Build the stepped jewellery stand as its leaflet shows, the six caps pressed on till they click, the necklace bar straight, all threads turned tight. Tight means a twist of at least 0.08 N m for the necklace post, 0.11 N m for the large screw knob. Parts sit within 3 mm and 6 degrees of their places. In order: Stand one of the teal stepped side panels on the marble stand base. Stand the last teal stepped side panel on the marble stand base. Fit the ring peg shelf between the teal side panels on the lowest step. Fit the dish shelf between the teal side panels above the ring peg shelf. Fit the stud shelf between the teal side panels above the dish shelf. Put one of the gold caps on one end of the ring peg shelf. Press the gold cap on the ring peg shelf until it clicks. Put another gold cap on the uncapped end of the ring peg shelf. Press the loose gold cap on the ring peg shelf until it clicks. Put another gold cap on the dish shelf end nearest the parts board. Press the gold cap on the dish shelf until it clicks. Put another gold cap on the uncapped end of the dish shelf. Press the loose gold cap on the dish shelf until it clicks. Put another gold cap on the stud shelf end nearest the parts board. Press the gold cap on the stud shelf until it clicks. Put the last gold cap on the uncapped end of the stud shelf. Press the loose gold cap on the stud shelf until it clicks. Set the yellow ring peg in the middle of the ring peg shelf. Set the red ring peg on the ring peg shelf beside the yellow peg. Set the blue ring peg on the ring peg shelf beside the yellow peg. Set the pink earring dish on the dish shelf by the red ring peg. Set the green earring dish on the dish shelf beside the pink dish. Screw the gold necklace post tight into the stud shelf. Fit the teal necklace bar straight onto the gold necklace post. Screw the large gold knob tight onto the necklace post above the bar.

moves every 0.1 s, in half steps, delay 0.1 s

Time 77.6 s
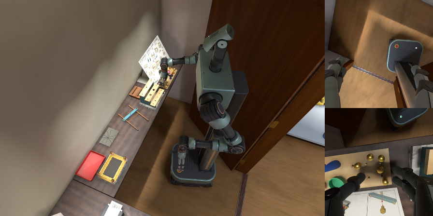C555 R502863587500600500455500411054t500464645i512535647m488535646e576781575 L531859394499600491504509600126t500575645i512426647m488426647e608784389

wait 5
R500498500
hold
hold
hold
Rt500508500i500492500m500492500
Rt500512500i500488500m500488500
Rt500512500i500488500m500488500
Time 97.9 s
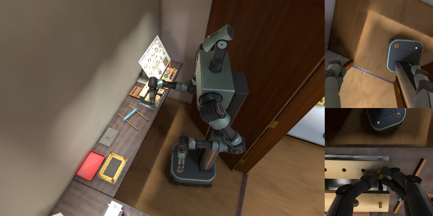C555 R479856523499600498467498405006t500489645i512513647m488512646e558800519 L531860394499600491504509600126t500575645i512426647m488426647e608784389

R500508500
hold
R502500502
R502500502
hold
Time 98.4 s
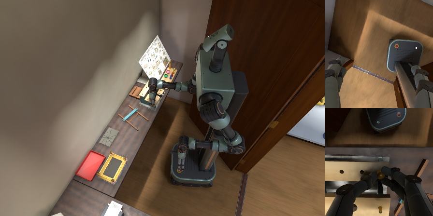C555 R479857523499600498467498405006t500489645i512513647m488512646e558800519 L531860394499600491504509600126t500575645i512426647m488426647e608784389

Rt500503498i500496498m500498499
Rt500501500i500499500m500499500
Rt500499500i500501500m500501500
Rt500498500i500502500m500502500
Rt500497500i500504500m500504500
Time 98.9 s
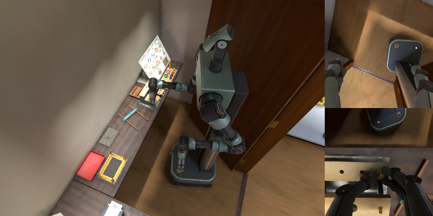C555 R479858523499600498467498405007t500488646i512513647m488512646e558800519 L531860394500600491504509600126t500575645i512426647m488426647e608784389

Rt500496500i500505500m500505500
Rt500492500i500507500m500508500
Ri500504500m500505500
hold
hold
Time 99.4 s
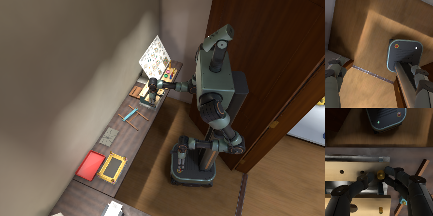C555 R479858523499600498467498405022t500481645i512520647m488520646e558800519 L531860394500600491504509600126t500575645i512426647m488426647e608784389

R502496500
R502484500502500500500
R499474496
R496478484502500500500
R493488475
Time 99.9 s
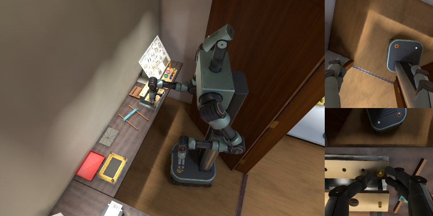C555 R479854522499600499467499405024t500479645i512520647m488520646e558800518 L531860394499600491504509600126t500575645i512426647m488426647e608784389

R492496473
R493500475
R496500486
hold
R502498502
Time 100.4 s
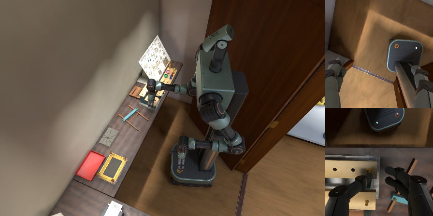C555 R477854517500600500467500405024t500479645i512520647m488520646e556799512 L531860394500600491504509600126t500575645i512426647m488426647e608784389

hold
hold
R502500502
R503500504
R503502504
R503506504
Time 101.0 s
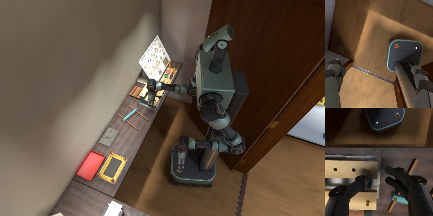C555 R477854517500600500467500405024t500479645i512520647m488520646e556800512 L531860394500600491504509600126t500575645i512426647m488426647e608784389

R502510502
R504516501
R502520500
R502524500t500498502
R502524500498500498500t500496503
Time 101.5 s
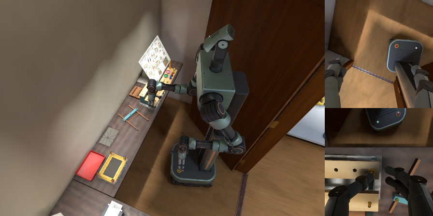C555 R477855518499600501467501406021t500482643i512520647m488520646e556800513 L531860394499600491504509600126t500575645i512426647m488426647e608784389

hold
Rt500494504
Rt500493504
R502522498t500492504
R502512498t500491504
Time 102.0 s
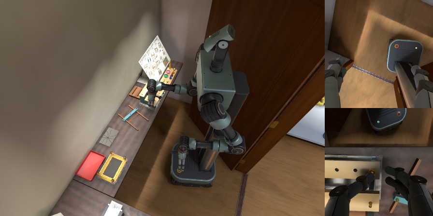C555 R477855518500600502467501406020t500483644i512520647m488520646e556799513 L531860394499600491504509600126t500575645i512426647m488426647e608784389

R502500498
R502492502494500499500t500492504
R507486507492500501500
R517482524488500502500t500501500
R530482540488498502500t500505498
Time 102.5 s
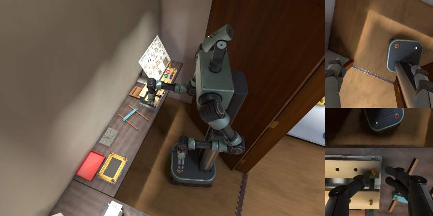C555 R477853518500600497467498406030t500473649i512520647m488520646e556800514 L530860394500600491504509600126t500575645i512426647m488426647e608784389

R543490561492498501500t500505497
R551496578
R556502585500500500500
R558506589504498499500t500501500
R558508589506498499500
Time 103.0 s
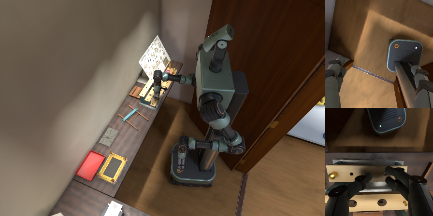C555 R490852537499600494468494405025t500478646i512520647m488520646e567800535 L531859394500600491504509600126t500575645i512426647m488426647e608784389

R558506589
R558506589504498499500
R556506589506498499500
R551506592
R541506591504500499500
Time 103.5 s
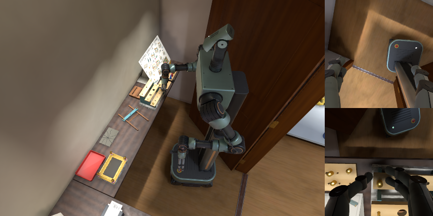C555 R505854561500600498470499405024t500479646i512520647m488520646e582788564 L531859394499600491504509600126t500575645i512426647m488426647e608784389

R522506586
R504508574502498500500
R494516559
R491526542
R495528521
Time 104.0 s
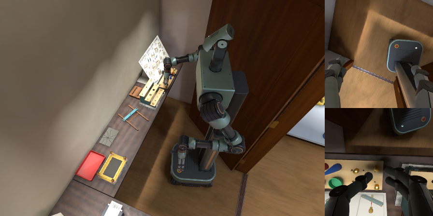C555 R508856580501600500470500404024t500479646i512520647m488520646e584774580 L531859395499600491504509600126t500575645i512426647m488426647e608784389

R499524506
R500520502
R502518498
R502512498
hold
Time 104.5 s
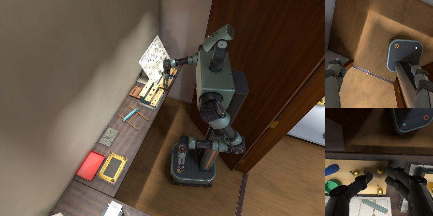C555 R508863583500600500471500404024t500479646i512520647m488520646e582779576 L531859394499600491504509600126t500575645i512426647m488426647e608784389

hold
hold
R500510500
R500520500500500502500
R500522498
R500516498
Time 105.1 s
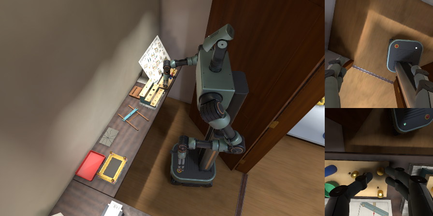C555 R508866583500600500470500404024t500479646i512520647m488520646e582780574 L531859395499600491504509600126t500575645i512426647m488426647e608784389

R500512498
R502512498
hold
hold
R500498500
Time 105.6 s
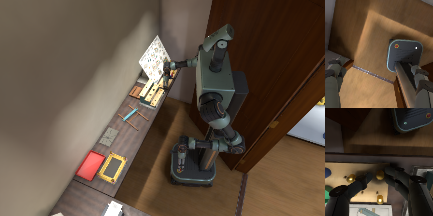C555 R508870583500600500471500404024t500479646i512520647m488520646e581783572 L531859395499600491504509600126t500575645i512426647m488426647e608784389

hold
Rt500505500i500495500m500497501
Rt500506500m500496501
Rt500506500i500495500
Rt500506500i500494500m500494500
Rt500505500i500495500m500494500
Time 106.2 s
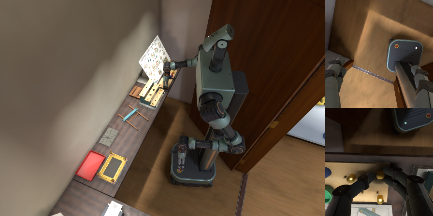C555 R507870583500600500471500404015t500484646i512516647m488517647e581783572 L531859395499600491504509600126t500575645i512426647m488426647e608784389

Ri500495500m500494500
Rt500502499i500498499m500498499
Rt500505497i500497498m500497498
R500496500t500508496i500495497m500495497
R500486500
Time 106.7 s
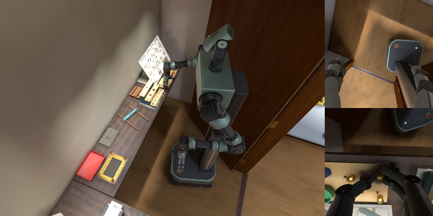C555 R507870583500600500471500404007t500488646i512512647m488513647e581783572 L531859394499600491504509600126t500575645i512426647m488426647e608784389

R500476498t500507497i500495498m500494498
R499464496
R497456494500502500500
R484444488500504500500
R473434477500504500500
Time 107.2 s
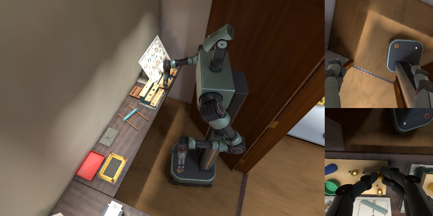C555 R507864583500600500470500404005t500490645i512510646m488513646e582779576 L531859395499600491504509600126t500575645i512426647m488426647e608784389

R455428468500506500500
R446434459498508500500
R437438454498508500500
R437442452498508498500
R446456457500508498500
